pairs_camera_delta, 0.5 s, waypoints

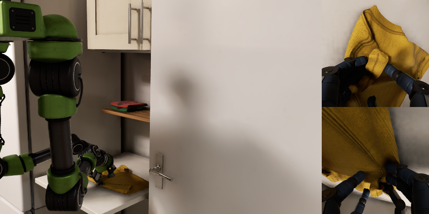R -271 342 1515, -12 73 68, -75 38 -54, 34, tips 0 -26 146, 12 25 146, -12 25 146. L -313 327 1575, 19 87 46, 53 -49 69, 31, tips 0 25 146, 12 -23 146, -12 -23 146. Camera 1492, 2 -99 -17

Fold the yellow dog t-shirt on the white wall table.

R: position x=+0 y=+2 z=+0 rotation rx=+0.0 ry=+0.0 rz=-0.1 grip=+3 thumb thumb_x=+0 thumb_y=+0 thumb_z=+0 index index_x=+0 index_y=+6 index_z=+2 middle middle_x=+0 middle_y=+1 middle_z=+0 | L: position x=+3 y=-8 z=+2 rotation rx=+6.8 ry=+0.9 rz=-4.9 grip=+21 thumb thumb_x=+0 thumb_y=+11 thumb_z=+0 index index_x=+0 index_y=-11 index_z=+0 middle middle_x=+0 middle_y=-11 middle_z=+0
